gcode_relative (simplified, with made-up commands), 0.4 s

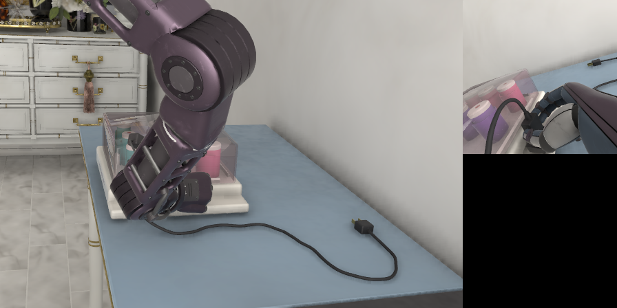R 390 -234 54, 69 60 -41, 67 -74 3, 18, tips 17 23 104, 20 54 105, 6 53 105, -9 36 47, -18 35 43. Base. Camera -449 -709 418, 87 40 -30, 44 -90 7

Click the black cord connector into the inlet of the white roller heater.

G91 G1 X-0.3 Y1.8 Z-10.4 A-2.9 B-2.7 C0.0 S2.7
M100 (thumb) 0.1 1.3 -1.3
M100 (index) -0.6 -0.5 0.6
